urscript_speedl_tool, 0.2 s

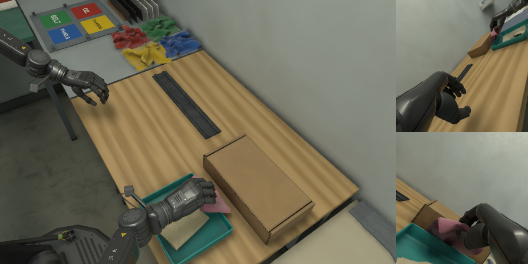R 19 748 425, 57 72 39, 60 -69 41, 0, tips 17 44 122, 22 60 126, 4 57 124, -12 52 122, -27 54 109. L -354 744 787, 41 91 -5, -90 41 11, 28, tips 15 -25 124, 21 -68 126, 4 -69 125, -13 -69 122, -28 -71 109. Base. Camera 841, 0 76 65, 100 0 0

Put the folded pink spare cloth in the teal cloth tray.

speedl(in_tool([-0.009, -0.033, -0.015, -0.08, 0.01, -0.04]), a=5) # right
rq_move(255) # right
set_thumb([0.000, 0.000, 0.000]) # right
set_index([0.000, 0.000, 0.000]) # right
set_middle([0.000, 0.000, 0.000]) # right
set_ring([0.000, 0.000, 0.000]) # right
set_little([0.000, 0.000, 0.000]) # right
speedl(in_tool([0.002, 0.000, -0.001, 0.00, 0.00, 0.00]), a=5) # left
rq_move(179) # left
set_thumb([0.000, 0.000, 0.000]) # left
set_index([0.000, 0.000, 0.000]) # left
set_middle([0.000, 0.000, 0.000]) # left
set_ring([0.000, 0.000, 0.000]) # left
set_little([0.000, 0.000, 0.000]) # left
set_base([0.000, 0.000, 0.00])
